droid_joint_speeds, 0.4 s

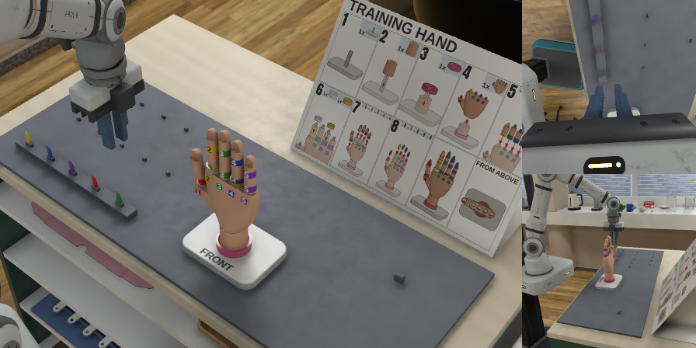R joints -36 13 111 0 56 114, 424 267 1036, 0 -1 -100, 97 23 0, 17. Torso joints 486. Camera -10 -684 1906, 44 58 -68, 79 -61 0

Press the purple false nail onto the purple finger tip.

[-0.40, 0.28, -0.05, -0.01, -0.24, 0.43, 0.85, 0.000]
